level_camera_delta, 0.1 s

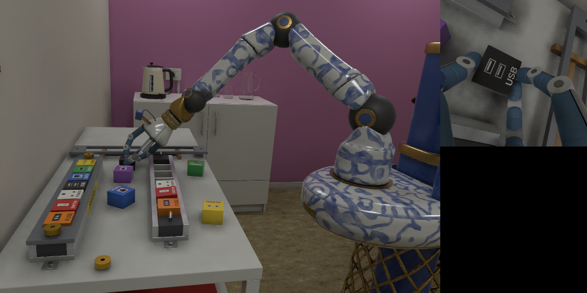R -246 323 962, -71 69 -11, -16 0 99, 32, tips 0 -49 148, 9 7 147, -9 7 147. Base. Camera 1214, 2 28 96, 100 -6 0

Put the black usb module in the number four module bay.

R500490500500500500485t500509499i498494498m503494497
